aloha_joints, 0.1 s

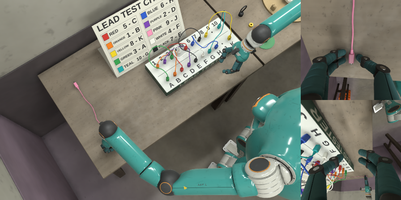R joints 72 77 -64 135 74 -58 -72, 391 -139 120, 22 38 -90, -86 51 0, 36, tips 0 -27 146, 12 26 147, -12 26 147. L joints 56 50 -20 60 50 -98 78, 556 448 18, -3 6 -100, -29 -96 -5, 24, tips 0 21 145, 12 -20 147, -12 -20 147. Torso joints 456. Base. Camera 277 521 1351, 21 -24 -95, -77 -64 0
[0.985, 0.867, -0.345, 1.051, 0.881, -1.709, 1.363, 0.19, 0.000, 0.021, 0.145, 0.012, -0.020, 0.147, -0.012, -0.020, 0.147, 1.265, 1.341, -1.113, 2.350, 1.297, -1.019, -1.257, 0.29, 0.000, -0.027, 0.146, 0.012, 0.026, 0.147, -0.012, 0.026, 0.147, 0.456, 0.000, 0.000, 0.000]

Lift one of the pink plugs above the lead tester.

[0.988, 0.862, -0.348, 1.038, 0.876, -1.701, 1.359, 0.19, 0.000, 0.021, 0.146, 0.012, -0.020, 0.146, -0.012, -0.020, 0.146, 1.266, 1.339, -1.113, 2.348, 1.297, -1.020, -1.258, 0.29, 0.000, -0.027, 0.146, 0.012, 0.025, 0.147, -0.012, 0.026, 0.147, 0.456, 0.000, 0.000, 0.000]
